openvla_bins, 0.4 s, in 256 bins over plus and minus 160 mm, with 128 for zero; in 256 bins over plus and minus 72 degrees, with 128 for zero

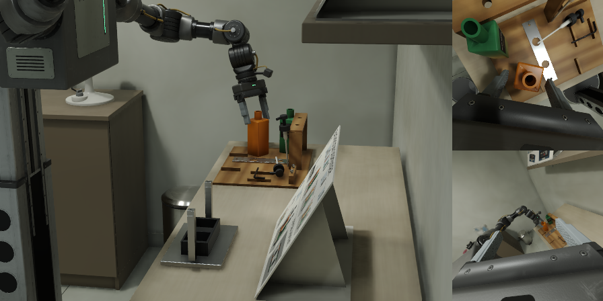R -138 -467 1794, 42 3 91, 81 43 -39, 110. L 100 -105 2422, 24 97 3, -74 20 -65, 76. Camera 733, -1 -96 -29

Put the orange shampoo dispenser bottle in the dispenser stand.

128 128 128 128 128 128 255 133 151 129 128 128 128 176
